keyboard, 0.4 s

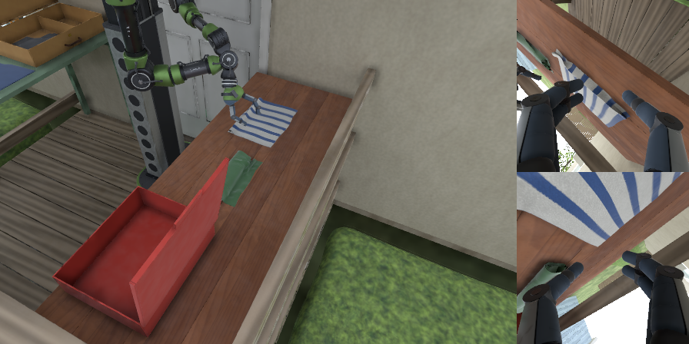R -1 867 1118, 64 69 -34, 74 -42 53, 55, tips 0 -37 145, 12 36 147, -12 35 147. L -82 909 1379, 27 72 -64, 21 61 77, 55, tips 0 37 145, 12 -35 146, -12 -36 147. Base. Camera 973, 3 73 68, 100 -4 0

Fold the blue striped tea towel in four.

R> d16 f11 w4 i16 e26 l7 L> d2 r6 s25 k9 q24 j14
